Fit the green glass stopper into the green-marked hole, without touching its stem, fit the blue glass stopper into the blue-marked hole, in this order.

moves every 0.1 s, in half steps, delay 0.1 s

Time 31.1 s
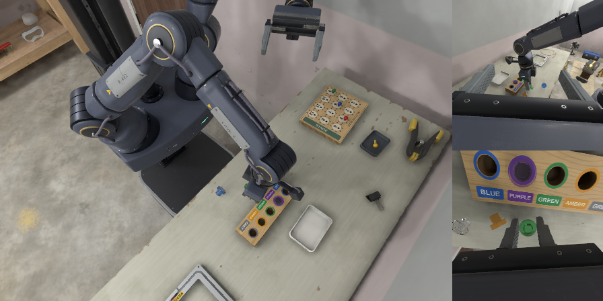C561 R512678312486598512452503413029e474580352 L534608369475516404403500525110e490551447

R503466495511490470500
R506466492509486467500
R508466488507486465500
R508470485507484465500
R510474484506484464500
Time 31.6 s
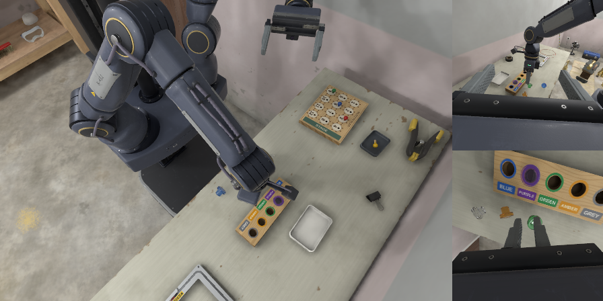C561 R514670310511597521464523410012e463569344 L534608369475516405403500526110e490551447

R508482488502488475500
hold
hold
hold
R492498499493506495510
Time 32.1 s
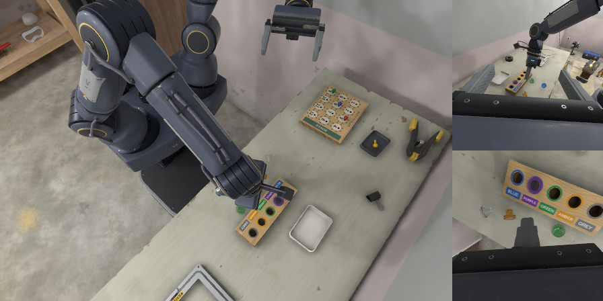C561 R516667308523594523474529408000e456564337 L534608369475516404403500525110e490551447

R483498499488512492520
R475496498483518486500
R469496495479522484530
R465496493477522482500
R464496491476522484521
